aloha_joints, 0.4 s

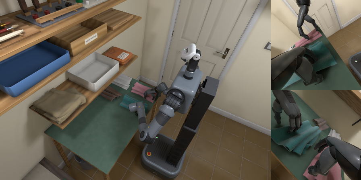R joints -15 50 -51 127 -17 -55 62, 347 -152 68, 1 -1 -100, 99 16 0, 60, tips 16 8 123, 27 85 125, 6 85 124, -16 85 121. L joints 10 41 -54 111 52 -48 -33, 381 40 26, 0 -4 -100, -15 99 -4, 49, tips 17 -14 123, 27 -80 125, 6 -80 124, -16 -80 121. Torso joints 749. Base. Camera -8 998 1365, 29 -64 -71, -88 -47 7
[0.182, 0.720, -0.944, 1.943, 0.910, -0.834, -0.571, 0.51, 0.017, -0.014, 0.123, 0.027, -0.080, 0.125, 0.006, -0.080, 0.124, -0.016, -0.080, 0.121, -0.269, 0.880, -0.890, 2.215, -0.301, -0.966, 1.084, 0.63, 0.016, 0.008, 0.123, 0.027, 0.085, 0.125, 0.006, 0.085, 0.124, -0.016, 0.085, 0.121, 0.749, 0.000, 0.000, 0.000]

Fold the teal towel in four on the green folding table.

[0.182, 0.716, -0.946, 1.935, 0.909, -0.829, -0.575, 0.51, 0.017, -0.014, 0.123, 0.026, -0.079, 0.125, 0.006, -0.080, 0.124, -0.015, -0.080, 0.121, -0.269, 0.881, -0.890, 2.215, -0.301, -0.966, 1.084, 0.63, 0.017, 0.009, 0.123, 0.027, 0.085, 0.125, 0.006, 0.086, 0.124, -0.016, 0.085, 0.121, 0.749, 0.000, 0.000, 0.000]
